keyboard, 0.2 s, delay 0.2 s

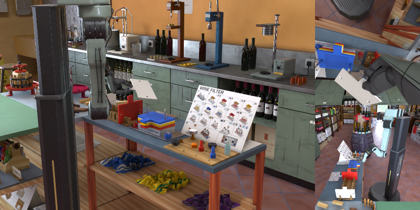R -168 517 2254, 87 23 44, -35 91 21, 0, tips 20 46 148, 30 65 150, 9 63 150, -13 52 68. Base. Camera 763, 0 27 96, 100 1 0

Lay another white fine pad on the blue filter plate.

> d26 f22 s34 k3 q5 l5
